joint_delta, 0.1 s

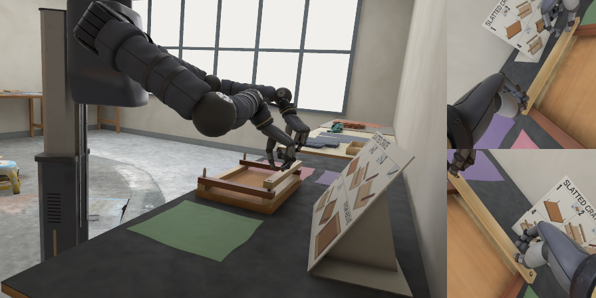R joints 57 25 -74 101 25 -88 78, 557 -56 928, 1 1 -100, 99 -14 1, 13, tips 15 31 124, 24 59 126, 7 59 125, -10 40 66, -21 39 60. L joints 67 32 -70 62 93 -58 -40, 662 163 942, 0 0 -100, -50 87 0, 0, tips 15 -39 123, 24 -49 125, 6 -49 125, -10 -41 60, -21 -40 54. Torso joints 761. Base. Camera 304 -1036 1160, 8 98 -19, 100 -6 8

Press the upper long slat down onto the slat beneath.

R497558492547521542457491t500505500i500494500m500495500r500500500l501500499 L497466497466491512496500t500500500i499500500m500500500r500500499l500499499 T501 B500500500
